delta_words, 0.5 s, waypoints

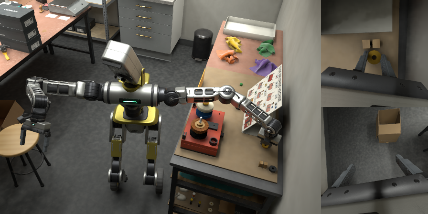R -550 1010 824, -18 82 -54, -95 0 31, 110. L 638 1197 1025, 16 95 26, 83 1 -55, 34. Base. Camera 1232, 2 67 74, 100 -3 0

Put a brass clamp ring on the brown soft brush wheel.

R right 0 L left 34 up 69 away 3 cw 19 close 10 B500500500
